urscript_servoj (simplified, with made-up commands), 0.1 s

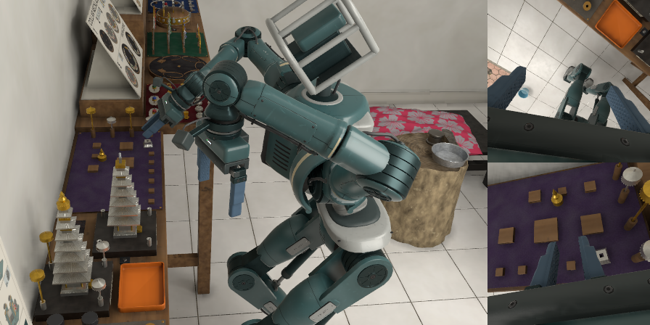R joints 117 77 -121 135 -131 58 66, 462 -280 80, 71 6 -70, 9 -100 0, 28. L joints 3 127 27 97 -49 109 -136, 323 382 337, 2 3 -100, 37 -93 -2, 110. Torso joints 266. Base. Camera 423 1172 923, -15 -82 -55, -99 14 6
right: servoj([2.0367, 1.3496, -2.1122, 2.3534, -2.2784, 1.0052, 1.1487])
right: rq_move(190)
left: servoj([0.0565, 2.2196, 0.4697, 1.6867, -0.8499, 1.9081, -2.3773])
left: rq_move(0)
set_torso([0.266])
set_base([0.000, 0.000, 0.0000])

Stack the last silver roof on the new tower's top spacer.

right: servoj([1.9989, 1.4836, -2.1432, 2.3036, -2.2888, 0.8964, 0.9894])
set_base([0.000, 0.000, 0.0002])
